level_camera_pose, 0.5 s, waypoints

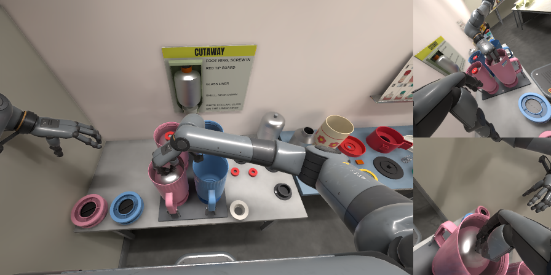R -145 597 305, -3 100 1, -95 -3 -31, 7, tips 17 35 123, 25 58 124, 6 57 124, -14 43 56. L -429 492 332, 0 100 1, -93 0 -37, 96, tips 17 13 122, 29 -106 123, 6 -107 125, -18 -107 121. Base. Camera 870, 0 79 61, 100 0 0
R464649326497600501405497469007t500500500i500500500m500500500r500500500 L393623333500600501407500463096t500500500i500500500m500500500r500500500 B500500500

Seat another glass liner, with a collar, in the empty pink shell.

R464649326497600501405498469014t500495500i500505500m500505500
